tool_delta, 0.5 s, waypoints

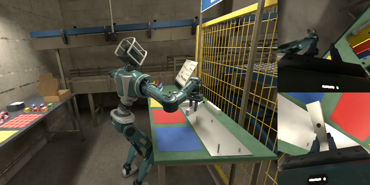R 369 459 956, -1 100 1, -68 -1 73, 24. L -47 405 1670, -1 100 -1, 94 1 33, 42. Base. Camera 559, -2 30 95, 100 7 0

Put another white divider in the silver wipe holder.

R513460499500500567476 L500500500 B500500500
